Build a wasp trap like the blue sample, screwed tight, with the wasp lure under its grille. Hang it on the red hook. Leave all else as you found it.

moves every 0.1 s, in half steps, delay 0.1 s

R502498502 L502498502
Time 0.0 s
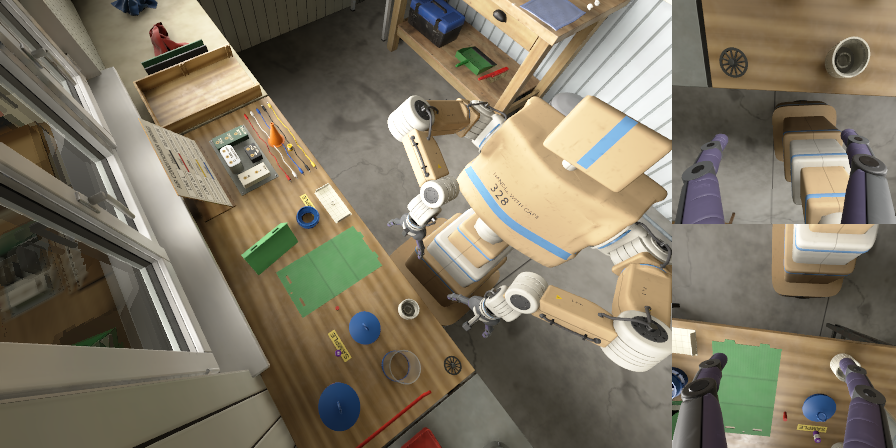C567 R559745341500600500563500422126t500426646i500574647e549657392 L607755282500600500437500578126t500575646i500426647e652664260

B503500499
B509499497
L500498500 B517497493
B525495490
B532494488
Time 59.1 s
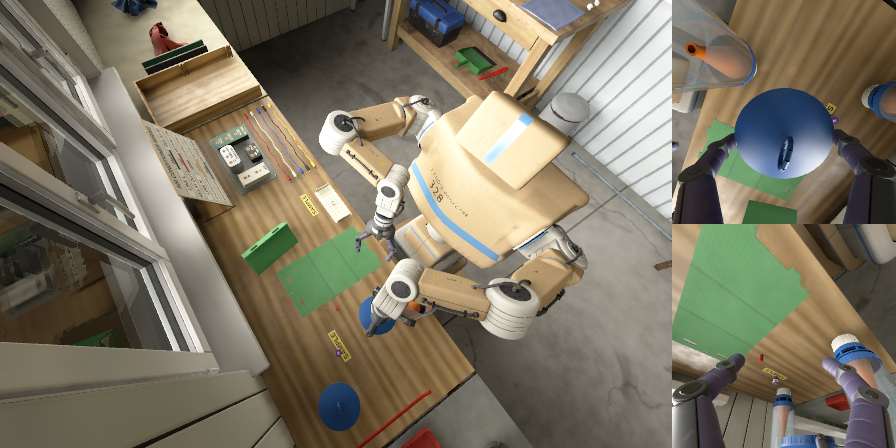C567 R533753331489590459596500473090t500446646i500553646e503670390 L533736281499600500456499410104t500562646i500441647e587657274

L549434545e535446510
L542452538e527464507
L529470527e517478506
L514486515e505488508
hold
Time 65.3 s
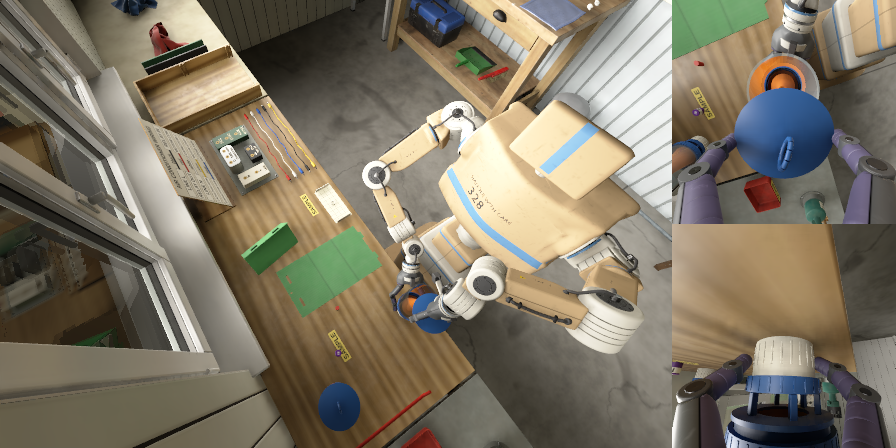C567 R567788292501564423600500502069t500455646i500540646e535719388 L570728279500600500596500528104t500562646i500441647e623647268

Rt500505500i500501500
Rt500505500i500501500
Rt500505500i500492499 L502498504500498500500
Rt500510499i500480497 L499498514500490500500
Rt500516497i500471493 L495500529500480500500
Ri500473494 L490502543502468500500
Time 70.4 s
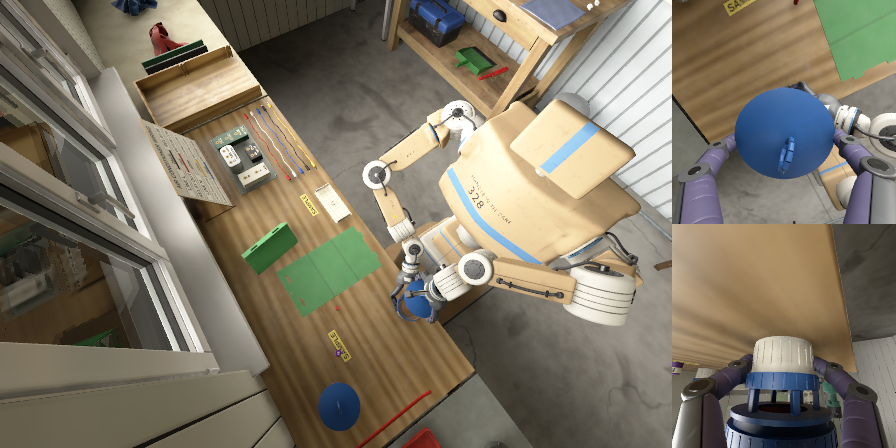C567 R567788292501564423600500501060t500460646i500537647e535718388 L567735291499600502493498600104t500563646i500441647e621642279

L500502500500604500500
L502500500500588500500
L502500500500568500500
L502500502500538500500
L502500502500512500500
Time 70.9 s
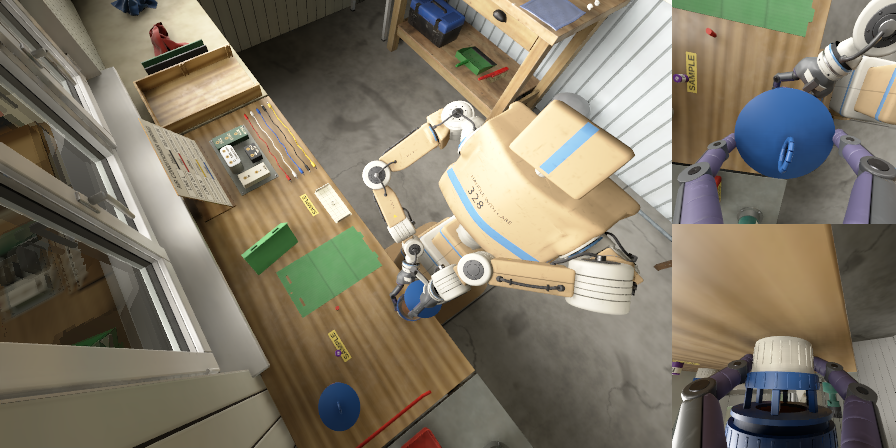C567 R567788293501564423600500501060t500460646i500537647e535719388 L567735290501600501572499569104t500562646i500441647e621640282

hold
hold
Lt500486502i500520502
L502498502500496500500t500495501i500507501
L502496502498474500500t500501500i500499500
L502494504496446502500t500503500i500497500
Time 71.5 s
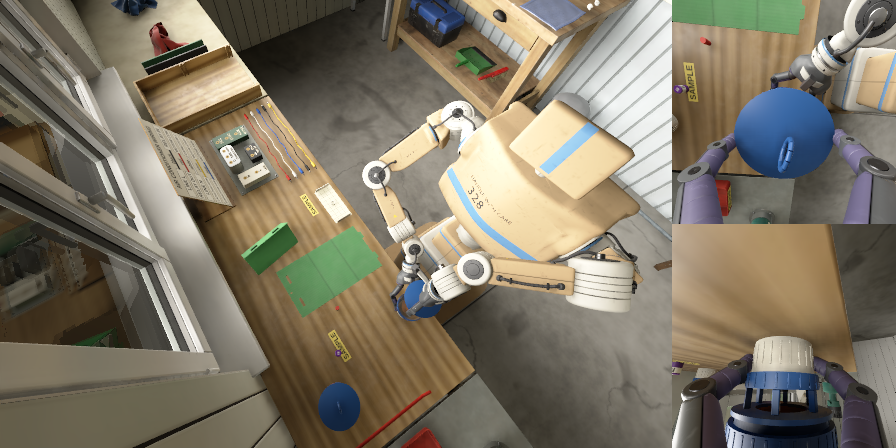C567 R567788292501564423600500502060t500460646i500537647e535719388 L567735291501600501574499568106t500563646i500440647e621640283

L502494504498420502500t500505500i500496500
L502496502500402500500t500508500i500491500
L502498500500394500500t500505500
L502498502500396500500t500501500i500495500
L502498502500396500500
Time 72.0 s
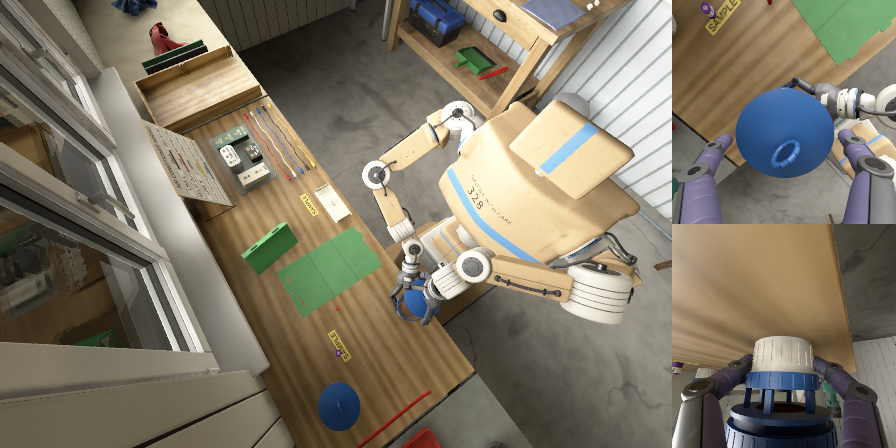C567 R567788293501564423600500502060t500460646i500537647e535719388 L567735291500600500499500600124t500571646i500431647e621643279

L502498502500396500500i500501500
L502498502498396500500
L502498502498396500500
L502498502500396500500
L502498500500396500500
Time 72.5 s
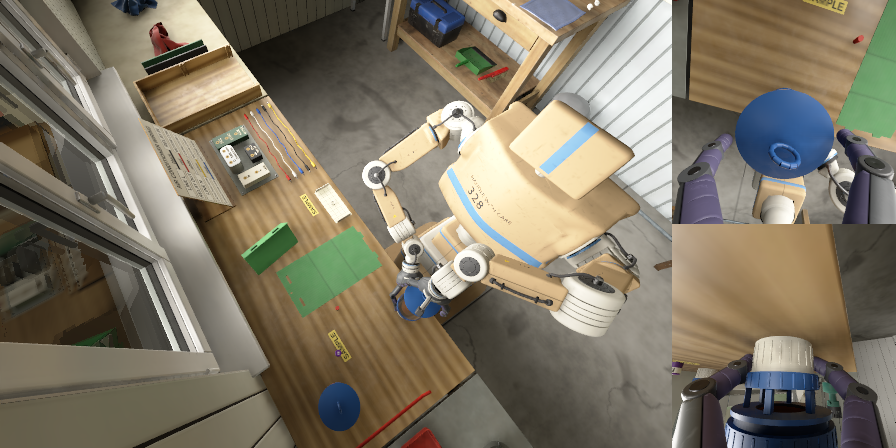C567 R567788293501564423600500502060t500460646i500537647e535719388 L567735291500600500416500555122t500570646i500431647e619648275

L502498502500394500500
L504498502500396500500e494510497
L504498500500396500500
L502496502500394500500e496500504
L502498502500394500500e497498506
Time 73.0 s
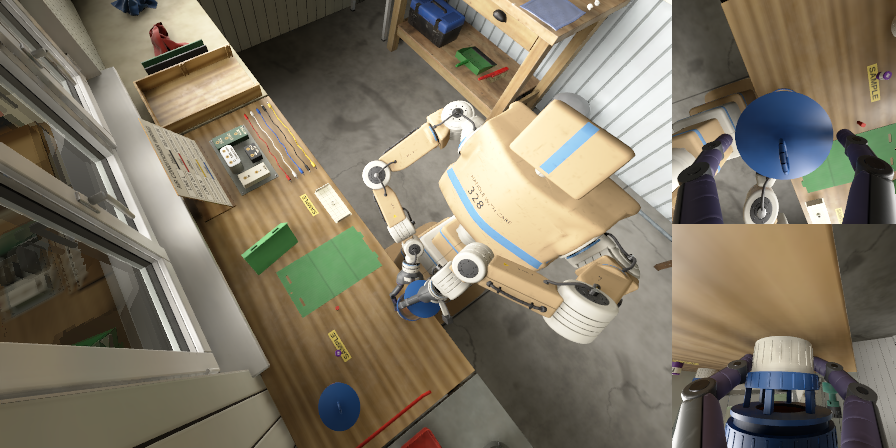C567 R567788292501564423600500502060t500460646i500537647e535718388 L567735291500600500409500459122t500570646i500431647e617652272

L502498502500396500500e498500504
L502498502500396500500e498502502
L502498502500396500500e496504502
L502496500500396500500e498502502
L504498500500394500500e498504500
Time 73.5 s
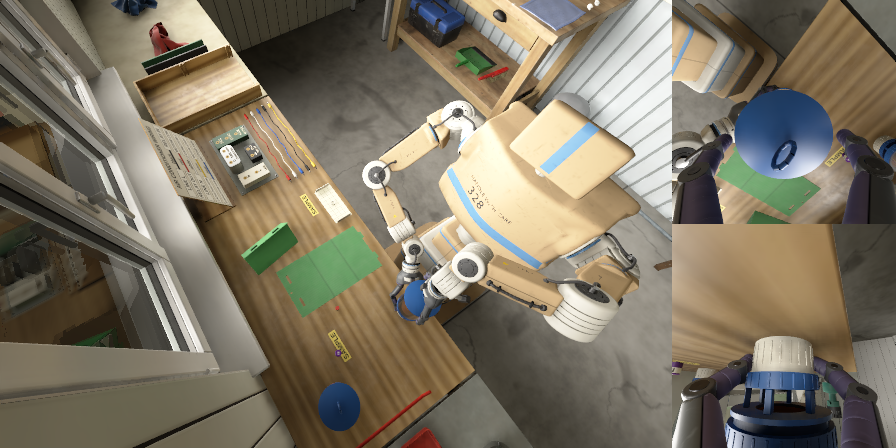C567 R567788292501564423600500502060t500460646i500537647e535718388 L567735291500600500484500401122t500570646i500431647e617651273

L504498502500396500500e498502502
L502498502500394500500e496500504
L502496502500396500500
L502498502500398500500e498502500
L504500500500396500500e498500504
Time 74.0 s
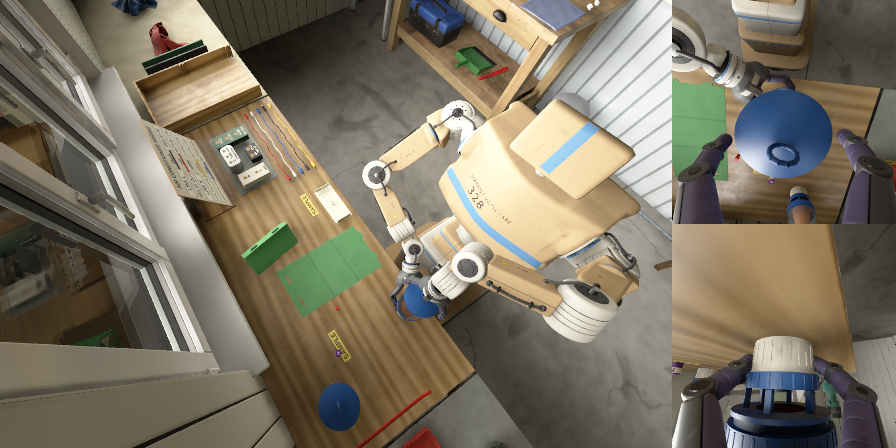C567 R567788292501564423600500502060t500460646i500537647e535718388 L567735291500600500574500433122t500570646i500431647e617651272

L504498502500398500500e498500504
L502496502500412500500
L502496500500434500500t500495500i500505500
L502498500500462500500
Li500505500
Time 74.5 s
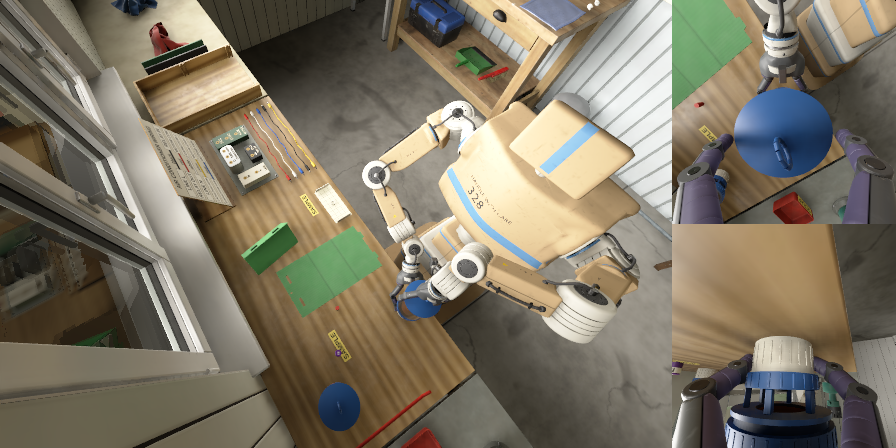C567 R567788292501564423600500502060t500460646i500537647e535718388 L567735291500600500600500505116t500567646i500434647e617652272

Lt500497500i500505500
Li500505500
Lt500498500i500505500
Lt500499501i500504501
Lt500492502i500513502
Lt500485502i500523502
Lt500483502i500526501
L504498502500504502500t500482501i500527500
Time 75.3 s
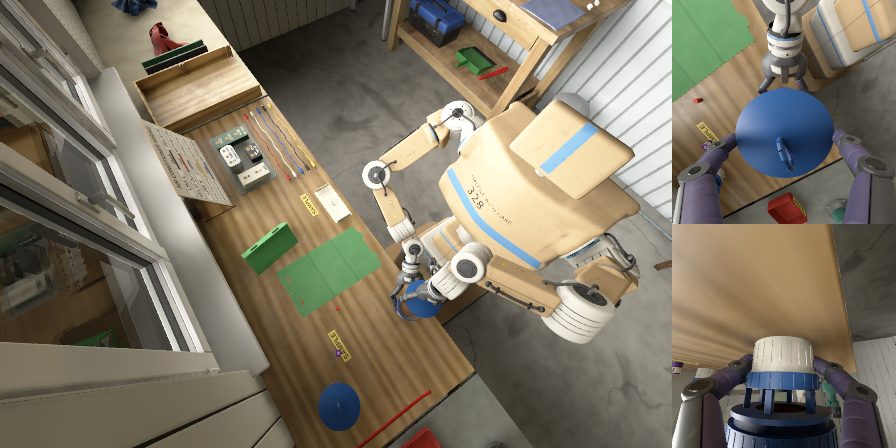C567 R567788292501564423600500502060t500460646i500537647e535718388 L567735291500600500600500507105t500563647i500441647e617652272

L504498502500526502500
L502498502500552500500
L502498502500578500500
L502498502500596500500e505482514
L502498502500604502500
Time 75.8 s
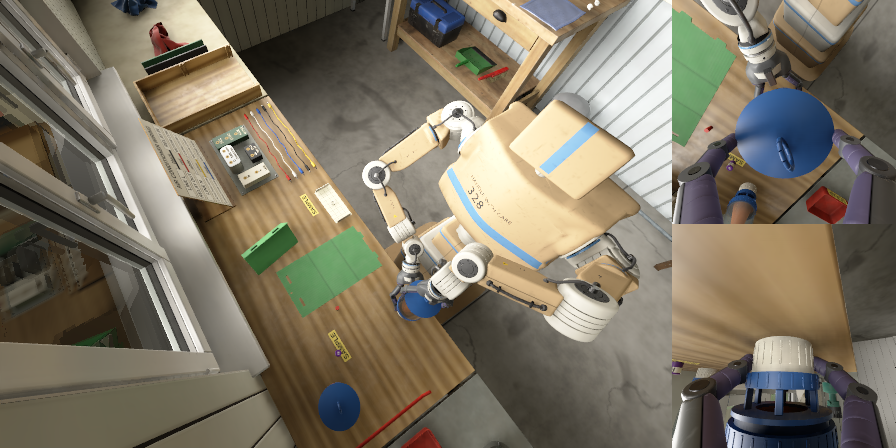C567 R567788293501564423600500502060t500460646i500537647e535718388 L567735291500600500592500462105t500562646i500441647e617651273

L502498502500606502500
L502498502500606500500
L502500500500606500500e504482520
L502500500500606500500
L504498502500606500500
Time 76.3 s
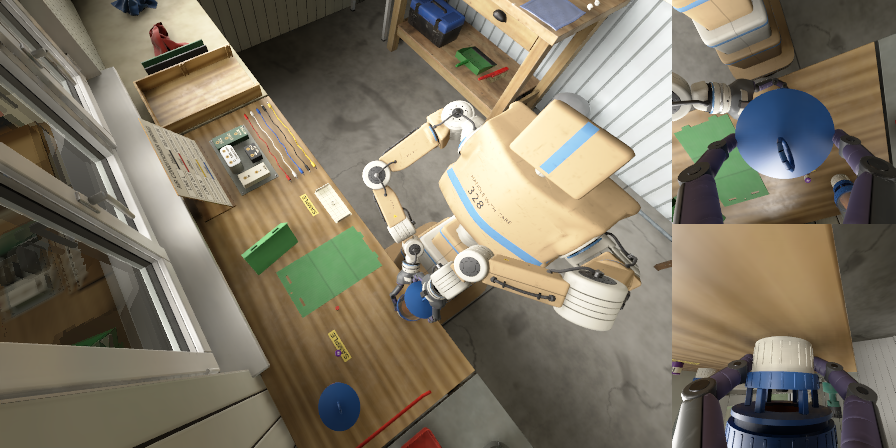C567 R567788292501564423600500502060t500460646i500537647e535718388 L566735291500600500518500402105t500562646i500441647e619645277

L504498502500606500500
L502500500500604500500e503496506
L502500500502606500500e498504498
L502500500502604500500
L502500502500606500500e498502500
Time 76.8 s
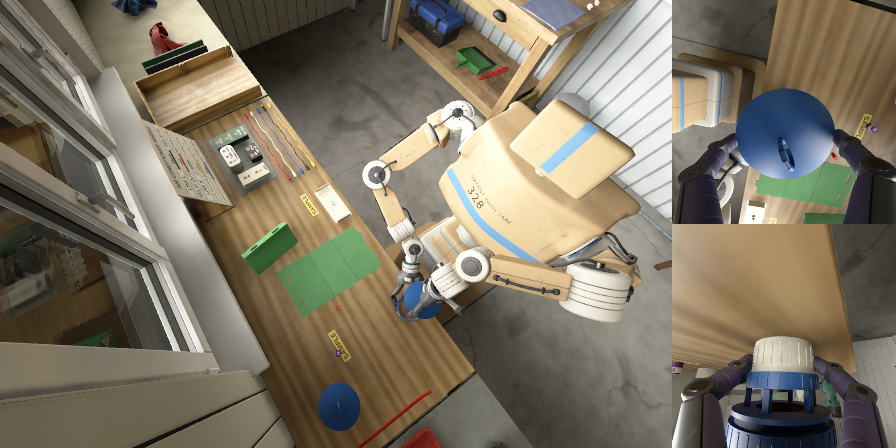C567 R567788292501564423600500501060t500460646i500537647e535718388 L567735291500600500427500431105t500563646i500441647e620643280

L504500502500604500500e496508496
L504500502500606500500e495508494
L502500500500606500500
L502500500500606498500e494504503
L502500502500604498500e494508499
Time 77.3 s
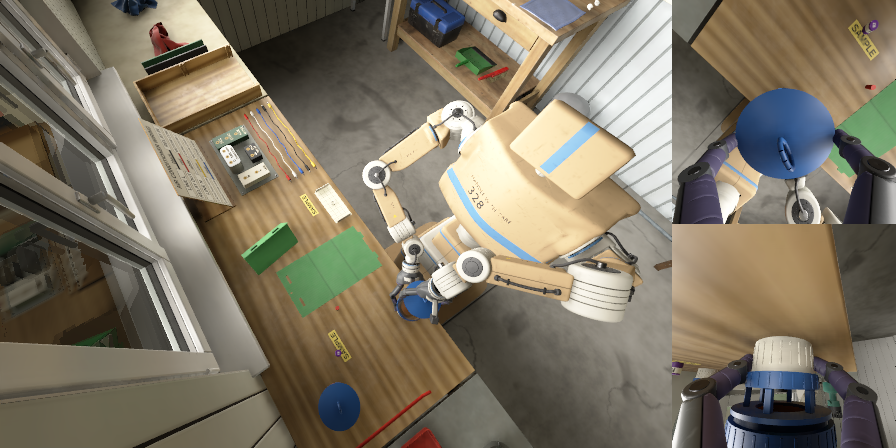C567 R567788292501564423600500501060t500460646i500537647e535718388 L567735291499600500403499524105t500563646i500441647e621642280

L502500500500604498500e496506500
L504500500500606500500e496504502
L502500500500606500500e496504502
L502500500498606500500e494504505
L502500500498606500500e492504505
